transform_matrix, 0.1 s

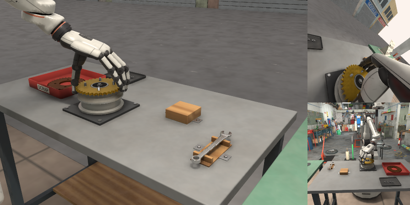R 568 13 75, 5 -9 -99, 70 -70 10, 136, tips 22 -17 174, 30 142 177, 6 143 178, -17 138 173, -40 136 151. Base. Camera 18 -751 409, 66 64 -39, 69 -73 -1
matrix: 0.708 0.705 0.047 0.568 0.706 -0.702 -0.091 0.013 -0.031 0.098 -0.995 0.075; gripper: 0.136; thumb: 0.022 -0.017 0.174; index: 0.030 0.142 0.177; middle: 0.006 0.143 0.178; ring: -0.017 0.138 0.173; little: -0.040 0.136 0.151
base: 0.000 0.000 0.000

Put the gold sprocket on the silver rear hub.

matrix: 0.708 0.705 0.045 0.568 0.706 -0.703 -0.090 0.013 -0.032 0.095 -0.995 0.074; gripper: 0.124; thumb: 0.020 -0.009 0.175; index: 0.029 0.131 0.179; middle: 0.007 0.136 0.178; ring: -0.016 0.136 0.173
